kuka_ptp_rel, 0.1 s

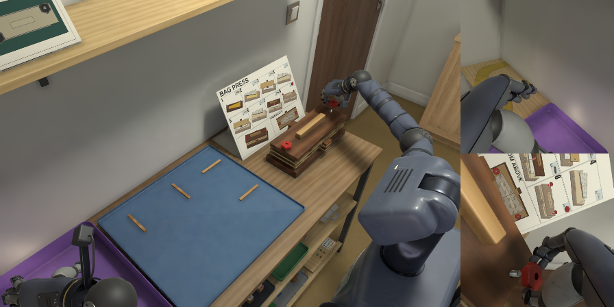R joints 52 74 -31 56 69 -58 -40, 538 -750 149, 3 -45 -89, 100 10 -2, 34, tips 15 22 125, 24 70 126, 6 70 125, -10 43 55, -22 42 50. L joints 92 82 -52 111 62 -82 100, 535 447 421, 69 -33 -65, -48 -87 -7, 96, tips 15 12 123, 21 -106 124, 4 -106 125, -13 -107 122, -28 -104 102. Torso joints 624. Camera 66 488 1029, 47 -56 -68, -77 -64 -1

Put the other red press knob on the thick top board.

R: PTP_REL {A1 -0.32, A2 -0.13, A3 -0.01, A4 -0.14, A5 0.06, A6 0.37, A7 -0.01}
R: GRIP(18.5)
